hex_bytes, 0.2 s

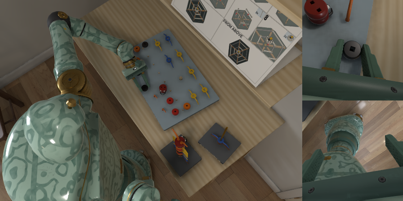R -102 894 29, 0 100 0, 10 0 -99, 110. L -164 1153 559, 38 70 -61, -86 1 -52, 31. Base. Camera 1187, -10 92 39, 99 11 0

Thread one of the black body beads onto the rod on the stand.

800800800800800800000800800800800800800C6A800800800
